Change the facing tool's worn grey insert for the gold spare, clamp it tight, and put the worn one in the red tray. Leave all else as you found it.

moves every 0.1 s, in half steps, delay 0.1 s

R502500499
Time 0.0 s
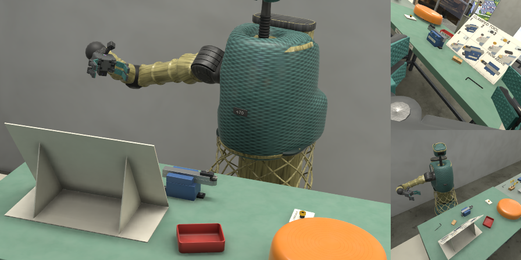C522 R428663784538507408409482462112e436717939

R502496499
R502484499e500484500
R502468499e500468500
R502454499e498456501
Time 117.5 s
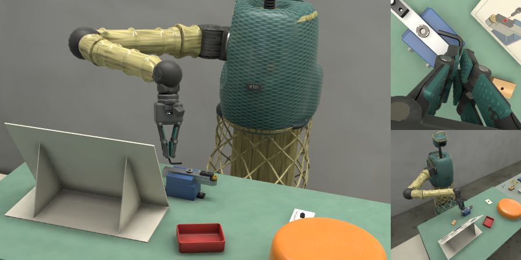C522 R492683661503596471400500490005e410632767

R596496472500550500500
R592502473500548500500e567486418
R571514480498538501500e554500437
R544524488498524501500
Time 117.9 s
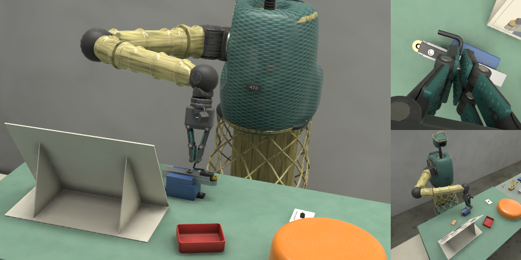C522 R511684656493596471403500524005e424629750

R520524496499512498500
R506520500
R502512499500500500500
R500504500500500500510
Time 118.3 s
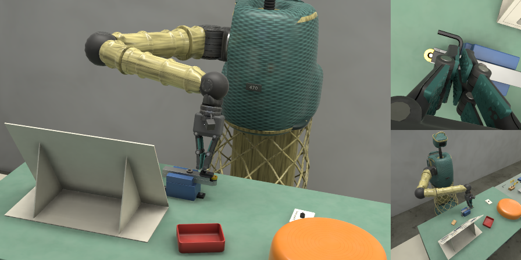C522 R514688655492596472404500529005e426630748

hold
hold
hold
hold
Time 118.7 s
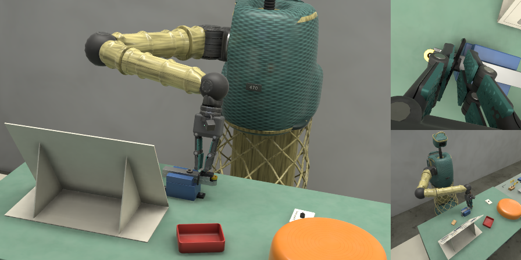C522 R514688655492596472404500529016e426630748

hold
R505502509489500504500
R507508517477500507497
R510512524468500512500
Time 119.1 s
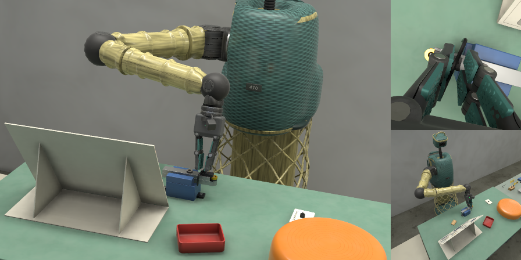C522 R514689656489593464404500529015e424630749

R511514528464498511500
R512516526469498510500e487514512
R508508518479500507500
hold
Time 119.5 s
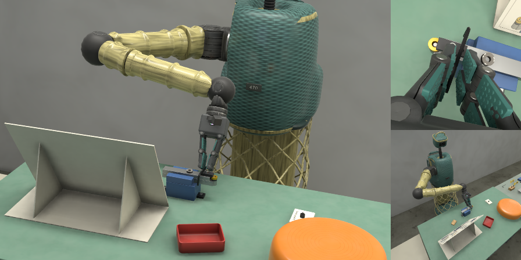C522 R516691661483582445404500529013e422632752

R503502501496500501496
R502500499
hold
R500498500
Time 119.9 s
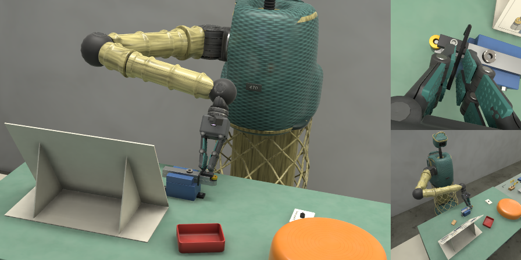C522 R516692662483581443404500529013e422632752

hold
hold
hold
hold
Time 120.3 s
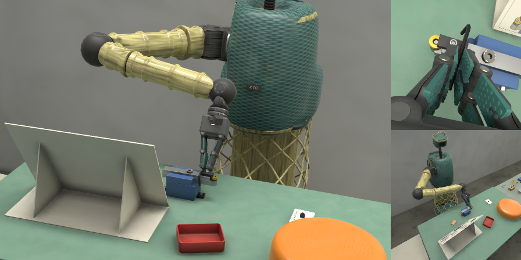C522 R516692662483581443404500529008e422632752

hold
hold
R500500500500500500492
hold
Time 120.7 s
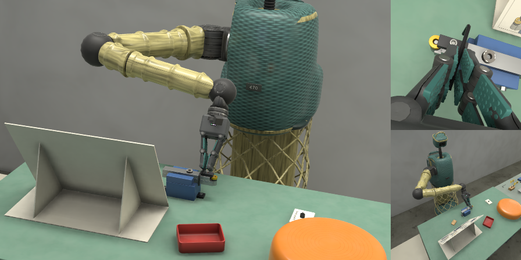C522 R516692662483581443404500529006e422632752

hold
hold
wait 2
R503478501
R501458502
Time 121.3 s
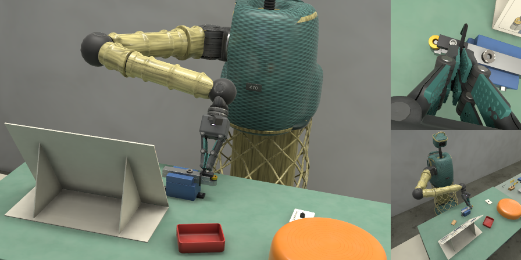C522 R516690662483581443404500529004e422631752

R498446501502492499500
R494450500502478499500
R484468497502458499500
R476486497500438500500e446512569
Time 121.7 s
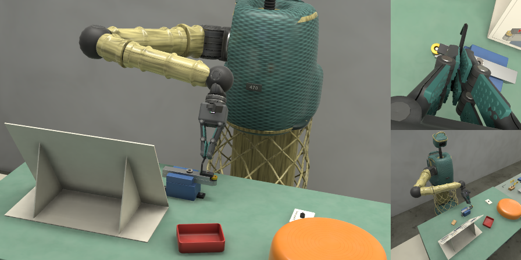C522 R515681662492581442401499513004e417626758

R472496498499428498500e442526577
R472500498501426497500e450504574
R475502500501432497500e469470560
R479498498499438498500e478462549
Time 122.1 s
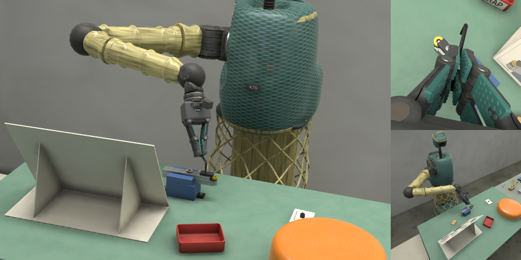C522 R509680661522582446408500462004e408626773

R479498500500440500500e482488535
R477500501502440499500e487518519
R477502501502442499500
R481502500501450497500
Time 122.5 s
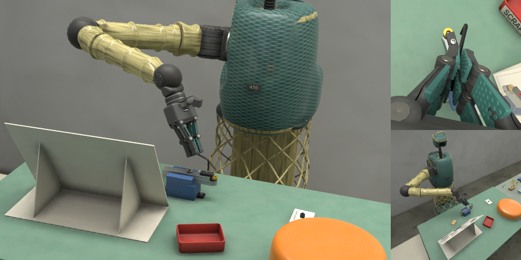C522 R504680661542582461432499427004e405627778

R487502500502460499500
R494502500500478500500
R498504501500492500500
R501504502500498500500
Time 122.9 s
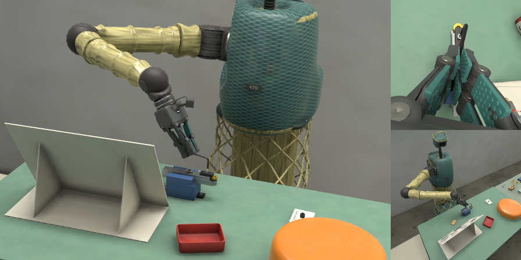C522 R502681661549582470447500415004e405631777

R500504500
hold
R502502499
hold
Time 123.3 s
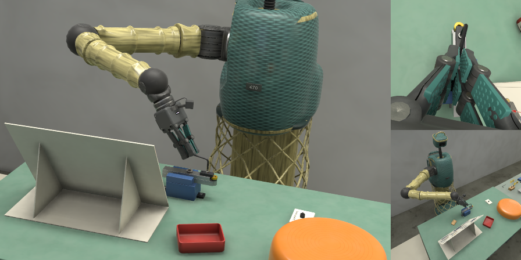C522 R502681661549582470447500415004e405631777

hold
R500500500
hold
R499502498
hold
R500504500
hold
